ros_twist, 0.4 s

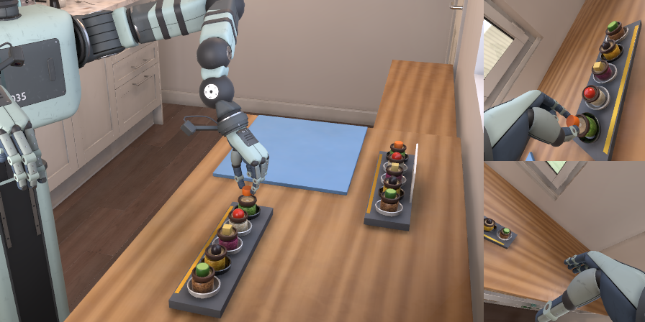R 511 -235 285, 0 0 -100, 100 0 0, 81, tips 13 -10 103, 18 89 104, 3 90 105, -11 90 102. L 535 211 83, 0 0 -100, -100 0 0, 9, tips 13 -24 104, 13 -53 105, 5 -37 58, -8 -34 51. Base. Camera 1221 -558 639, -61 66 -43, 74 67 0

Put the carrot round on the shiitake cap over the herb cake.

right_twist: {linear: {x: 0.000, y: 0.000, z: 0.000}, angular: {x: 0.00, y: 0.00, z: 0.00}}
right_gripper: {position: 0.081}
right_thumb: {thumb_x: 0.000, thumb_y: 0.000, thumb_z: 0.000}
right_index: {index_x: 0.000, index_y: 0.000, index_z: 0.000}
right_middle: {middle_x: 0.000, middle_y: 0.000, middle_z: 0.000}
right_ring: {ring_x: 0.000, ring_y: 0.000, ring_z: 0.000}
left_twist: {linear: {x: -0.003, y: 0.002, z: -0.023}, angular: {x: 0.00, y: 0.00, z: 0.00}}
left_gripper: {position: 0.000}
left_thumb: {thumb_x: 0.000, thumb_y: 0.000, thumb_z: 0.000}
left_index: {index_x: 0.000, index_y: 0.000, index_z: 0.000}
left_middle: {middle_x: 0.000, middle_y: 0.000, middle_z: 0.000}
left_ring: {ring_x: 0.000, ring_y: 0.000, ring_z: 0.000}
cmd_vel: {linear: {x: 0.000, y: 0.000}, angular: {z: 0.000}}
